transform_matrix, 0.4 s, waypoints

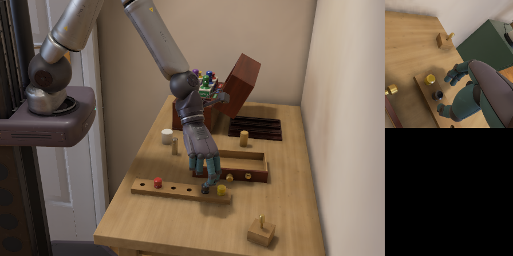R 494 -207 68, 0 0 -100, 41 -91 0, 46, tips 15 16 124, 24 77 125, 6 77 125, -10 40 66, -21 39 59. Base. Camera 443 -1122 667, 1 89 -45, 100 0 3
matrix: 0.913 0.408 -0.004 0.494 0.408 -0.913 0.000 -0.207 -0.004 -0.002 -1.000 0.068; gripper: 0.046; thumb: 0.015 0.016 0.124; index: 0.024 0.077 0.125; middle: 0.006 0.077 0.125; ring: -0.010 0.040 0.066; little: -0.021 0.039 0.059
base: 0.000 0.000 0.000

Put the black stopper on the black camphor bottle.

matrix: 0.913 0.408 -0.001 0.495 0.408 -0.913 -0.003 -0.208 -0.002 0.003 -1.000 0.065; ring: -0.010 0.041 0.066
